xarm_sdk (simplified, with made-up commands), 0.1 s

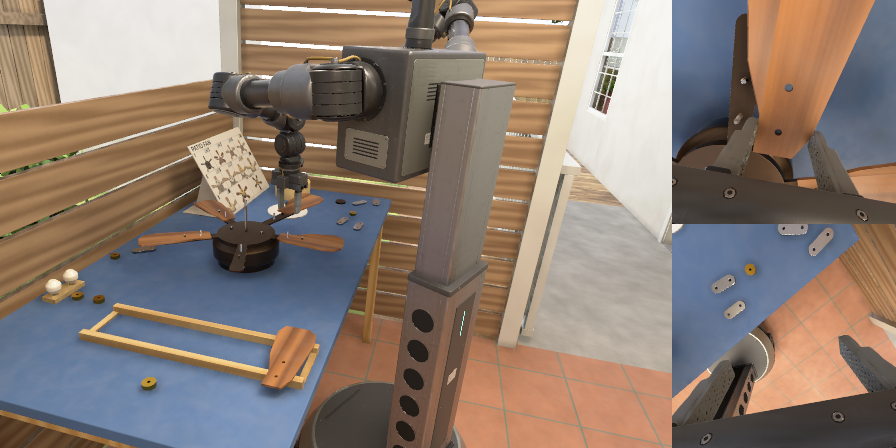R 383 -449 1075, 0 0 -100, 0 -100 0, 110. L 450 16 908, 0 0 -100, -99 -16 0, 53. Base. Camera -540 973 1436, 59 -71 -39, -75 -65 6
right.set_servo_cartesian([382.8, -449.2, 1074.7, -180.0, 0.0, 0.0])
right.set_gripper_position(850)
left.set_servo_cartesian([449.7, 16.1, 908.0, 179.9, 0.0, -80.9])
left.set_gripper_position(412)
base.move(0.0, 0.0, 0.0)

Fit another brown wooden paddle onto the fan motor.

right.set_servo_cartesian([382.7, -449.1, 1074.8, -180.0, 0.0, 0.0])
left.set_servo_cartesian([466.4, 22.9, 907.0, 179.9, -0.1, -80.8])
left.set_gripper_position(328)
base.move(0.1, 0.0, 0.0)
